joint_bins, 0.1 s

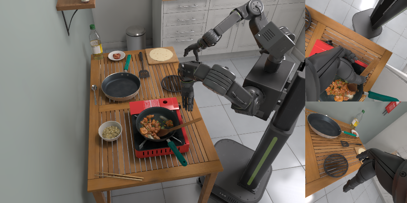R joints 138 18 -118 110 -88 69 -83, 487 -24 264, 0 0 -100, 98 -18 0, 81, tips 13 -10 103, 18 89 104, 3 90 105, -11 90 102, -24 88 86. L joints -17 141 18 127 130 -79 -24, 305 307 225, -44 70 -56, -14 56 81, 54, tips 13 -6 105, 18 -72 105, 3 -73 105, -10 -73 102, -23 -74 92. Torso joints 591. Camera -32 1091 1108, 42 -57 -71, -81 -58 -1

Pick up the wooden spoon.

128 128 128 128 128 128 128 255 128 128 128 128 128 128 128 128 128 128 128 128 128 128 128 125 129 127 130 126 129 128 171 128 128 128 128 128 128 128 128 128 128 128 128 128 128 128 128
